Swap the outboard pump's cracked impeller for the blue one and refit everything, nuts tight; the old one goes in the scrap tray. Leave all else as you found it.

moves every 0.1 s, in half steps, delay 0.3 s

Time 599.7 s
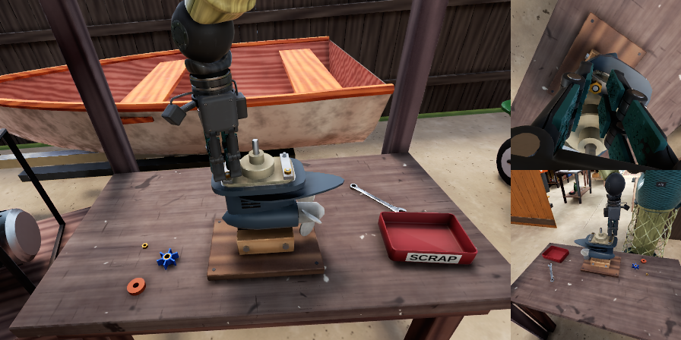C534 R481567357500600501482499598018e540430289

R500498500500610500500
R499498498499610498500e421458514
R498500501499610498500
R498500501500610500500
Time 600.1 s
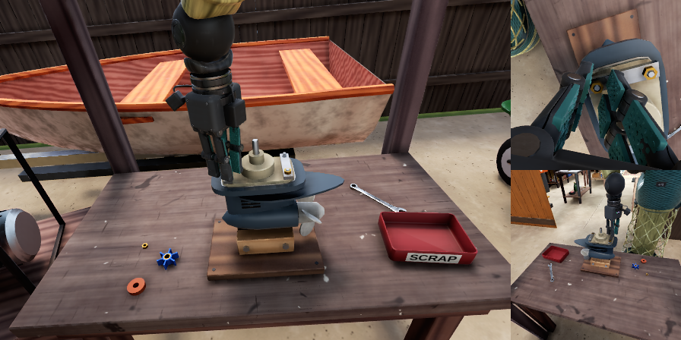C534 R481567357499600500561500579018e526420291

R500498500500610500500
R499498498500610500500e422476511
R499500498500610500500
R500500500500608500500
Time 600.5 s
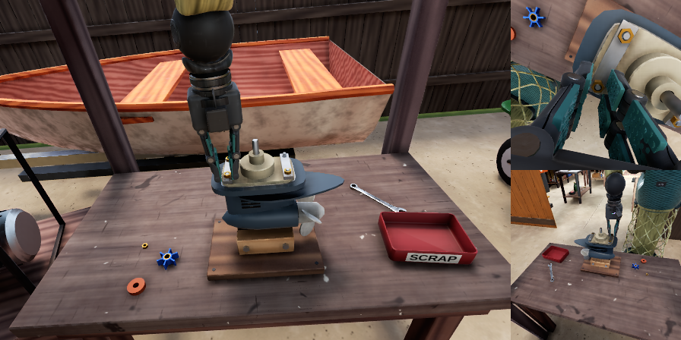C534 R480567357500600500600500508018e508411294

R500500500500610500500
R498500501500610500500
R498500501500610500500e428496510
R500500500500610500500
